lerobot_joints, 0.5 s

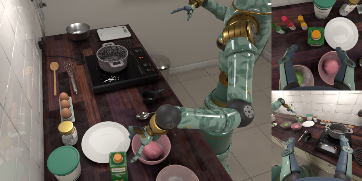R joints 12 52 -3 135 101 -53 59, 316 -88 313, 31 92 -24, 95 -32 3, 83, tips 0 -50 96, 0 49 97. L joints -31 51 62 88 59 -73 84, 224 610 180, 49 29 -82, 51 -86 0, 75, tips 0 43 96, 0 -43 97. Torso joints 507. Camera 44 940 773, 33 -65 -68, -89 -45 0
{"right_j1.pos": 12.2, "right_j2.pos": 51.5, "right_j3.pos": -3.3, "right_j4.pos": 135.3, "right_j5.pos": 101.3, "right_j6.pos": -53.0, "right_j7.pos": 58.8, "right_grip.pos": 100, "right_thumb_x.pos": 0.0, "right_thumb_y.pos": -49.5, "right_thumb_z.pos": 96.5, "right_index_x.pos": 0.0, "right_index_y.pos": 49.0, "right_index_z.pos": 96.9, "left_j1.pos": -30.9, "left_j2.pos": 51.5, "left_j3.pos": 61.6, "left_j4.pos": 88.3, "left_j5.pos": 59.4, "left_j6.pos": -73.0, "left_j7.pos": 83.9, "left_grip.pos": 91, "left_thumb_x.pos": 0.0, "left_thumb_y.pos": 43.5, "left_thumb_z.pos": 96.3, "left_index_x.pos": 0.0, "left_index_y.pos": -42.7, "left_index_z.pos": 97.0, "t1.pos": 507.1}

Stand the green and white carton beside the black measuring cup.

{"right_j1.pos": 12.2, "right_j2.pos": 51.5, "right_j3.pos": -3.3, "right_j4.pos": 135.3, "right_j5.pos": 101.3, "right_j6.pos": -53.0, "right_j7.pos": 58.8, "right_grip.pos": 100, "right_thumb_x.pos": 0.0, "right_thumb_y.pos": -49.5, "right_thumb_z.pos": 96.5, "right_index_x.pos": 0.0, "right_index_y.pos": 49.0, "right_index_z.pos": 96.9, "left_j1.pos": -28.3, "left_j2.pos": 51.9, "left_j3.pos": 56.6, "left_j4.pos": 84.0, "left_j5.pos": 58.8, "left_j6.pos": -68.9, "left_j7.pos": 82.7, "left_grip.pos": 91, "left_thumb_x.pos": 0.0, "left_thumb_y.pos": 43.0, "left_thumb_z.pos": 96.7, "left_index_x.pos": 0.0, "left_index_y.pos": -42.8, "left_index_z.pos": 96.7, "t1.pos": 507.0}
